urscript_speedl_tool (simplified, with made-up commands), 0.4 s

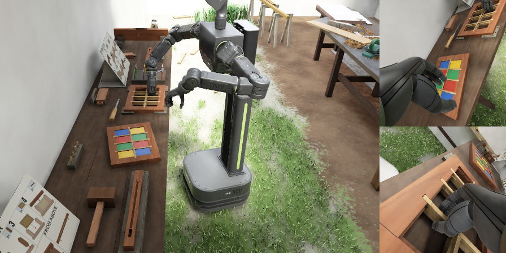R -221 1060 1987, -4 100 2, 14 2 -99, 14, tips 12 24 105, 17 51 106, 3 50 105, -11 49 102, -23 46 92. L -50 808 1397, 0 100 0, 87 0 -49, 39, tips 13 -14 105, 17 -65 106, 3 -65 105, -11 -66 102, -23 -68 92. Base. Camera 1076, 1 55 83, 100 -2 0

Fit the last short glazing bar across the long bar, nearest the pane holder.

right: speedl(in_tool([-0.001, -0.002, 0.001, 0.00, 0.00, 0.00]), a=5)
right: rq_move(204)
right: set_thumb([0.003, -0.028, 0.007])
right: set_index([0.000, 0.020, 0.005])
right: set_middle([-0.001, 0.012, 0.003])
right: set_ring([-0.001, 0.006, 0.002])
right: set_little([0.000, 0.000, 0.000])
left: speedl(in_tool([0.000, 0.000, 0.000, 0.00, 0.00, 0.00]), a=5)
left: rq_move(130)
left: set_thumb([0.000, 0.000, 0.000])
left: set_index([0.000, 0.000, 0.000])
left: set_middle([0.000, 0.000, 0.000])
left: set_ring([0.000, 0.000, 0.000])
left: set_little([0.000, 0.000, 0.000])
set_base([0.000, 0.000, 0.000])
